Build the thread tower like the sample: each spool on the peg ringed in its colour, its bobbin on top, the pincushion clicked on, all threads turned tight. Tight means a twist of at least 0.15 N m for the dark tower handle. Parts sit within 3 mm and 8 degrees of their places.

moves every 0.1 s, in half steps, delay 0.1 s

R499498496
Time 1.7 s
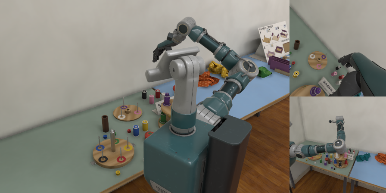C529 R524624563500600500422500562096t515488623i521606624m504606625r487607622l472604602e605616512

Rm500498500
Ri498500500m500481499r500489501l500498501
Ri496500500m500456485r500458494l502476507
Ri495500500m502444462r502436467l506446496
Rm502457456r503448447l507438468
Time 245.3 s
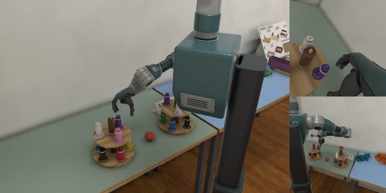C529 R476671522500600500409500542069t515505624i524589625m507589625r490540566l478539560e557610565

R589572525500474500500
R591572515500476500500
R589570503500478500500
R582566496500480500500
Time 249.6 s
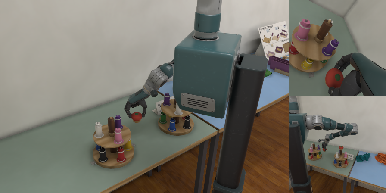C529 R488676527500600500400500501047t515515625i524577625m506577625r490541557l479540553e575596569

R450406475500484500500e467476511
R446416464500482500500r499501499l500501499
R438434449500478500500
R435452433500474500500
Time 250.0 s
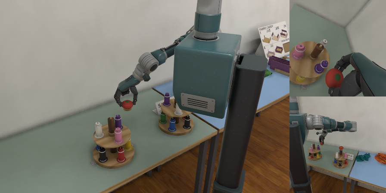C529 R477657522500600500401500489047t515515625i524577625m506577625r490542556l478541551e568592571

R438462420500472500500
R449474417500476500500
R464486422498480500500
R479504442498486502500e452510487
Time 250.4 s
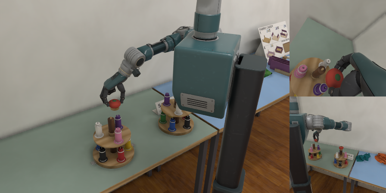C529 R464649507500600501404501471047t515515625i524577625m506577625r489543556l478542550e549596569

R491520469500492502500
R498524486
hold
R502504498
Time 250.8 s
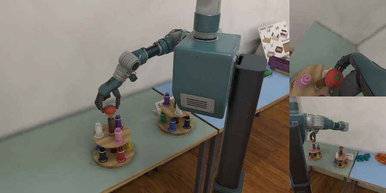C529 R461652500500600500407500464047t515515625i524577625m506577625r489543556l478542550e542598567

hold
hold
R501506496
R501514496
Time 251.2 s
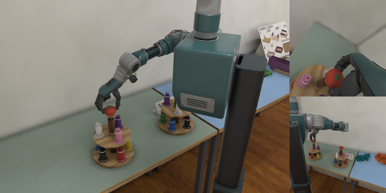C529 R461653500500600500407500464047t515515625i524577625m506577625r489543556l478542550e542599567

R501518496
R501516496
R501516496
R499518496
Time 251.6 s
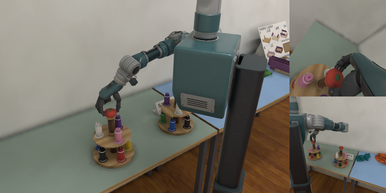C529 R461656499500600500407500464046t515515625i524576625m506576625r489543556l478542550e542600567

R500516498
R502520498
R502524498
R502528498
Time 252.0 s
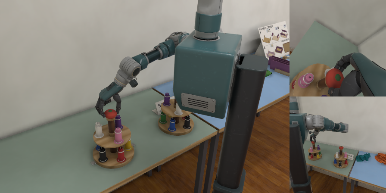C529 R461657499499600500407499464047t515514624i523576625m506576625r489543556l478542550e542601566

hold
hold
R502514500
R502504500
R502498498
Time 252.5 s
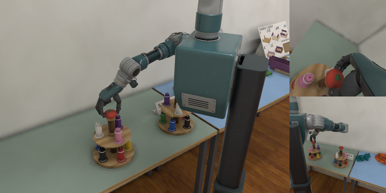C529 R461657499499600500407499464047t515514624i523575625m506575625r489543556l478542550e542601566

R502492498
R502492498
R502492498
hold
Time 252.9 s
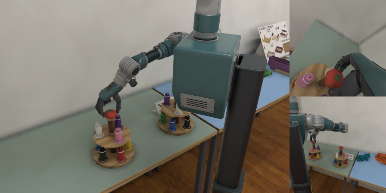C529 R461657499500600500407500464047t515514624i524576625m506575625r489543556l478542550e542601566

hold
Rt501520497i499491499m500491498
R500490498t500499500i500499500m500499500
Ri500501500m500501500
Rt500499500i500502500m500502500
Rt500499500i500503500m500503500
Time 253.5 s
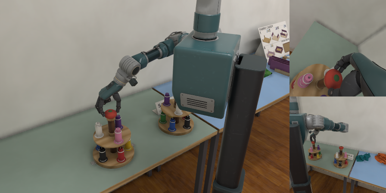C529 R461656500499600500407499464049t515512625i524576626m506576626r489543556l478542550e542601567

R501502496t500497500i500503500m500503500
Rt500494500i500508500m500508500r500500503l501499503
Rt500493500i500508500m500509500r500499504l500499503
R503502495t500496500r500498507l501498506
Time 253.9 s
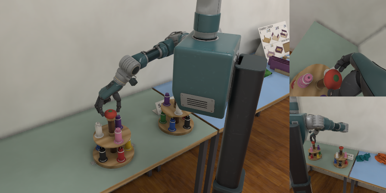C529 R461656499500600500407500464056t515509625i524581626m506580626r489543556l478542551e542601566

Rl500499503
R503502495m501501500r500500504
Rt500501500r500500502l501499503
Rr500500502
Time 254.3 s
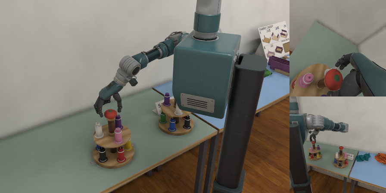C529 R461656499500600500407500464067t515505625i524587626m506587626r490541563l478540556e542601566

hold
R501490496t500494500i500507500m500506500r500500502l500500502
R501472496t500493500m500507500
R498452502i500506500
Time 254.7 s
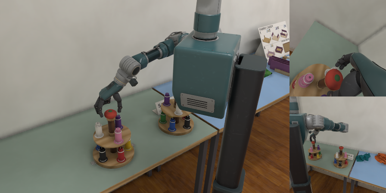C529 R461656499500600500407500464068t515505625i524588626m507588626r490541565l479539559e542601566

R498436512
R493434535
R487444565
R483460587
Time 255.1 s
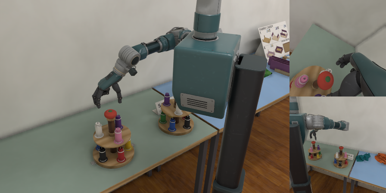C529 R460644503500600500407500464080t515499625i524594626m507594626r490541566l478539560e543595568

R482472596e540468512
R484482581e529476508
R486492559e521488505
R493498533e512496502
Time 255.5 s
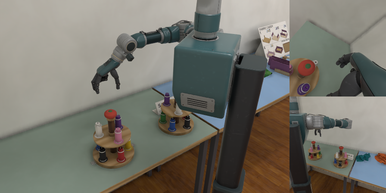C529 R457638521500600500407500464080t515499625i524594626m507594626r490541566l478539560e551588571

R498500512e506498501
hold
hold
hold
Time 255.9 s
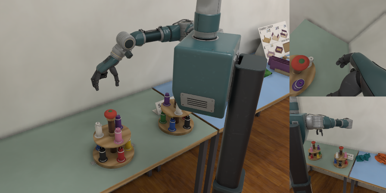C529 R456637526500600500407500464080t515499625i524594626m507594626r490541566l478539560e552588571

hold
R502498498
hold
R500498498
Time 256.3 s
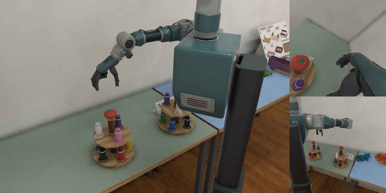C529 R456637526500600500407500464080t515499625i524594626m507594626r490541566l478539560e552588571

hold
hold
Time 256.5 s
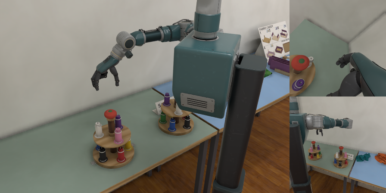C529 R456637526500600500407500464080t515499625i524594626m507594626r490541566l478539560e552588571

R501498496
done
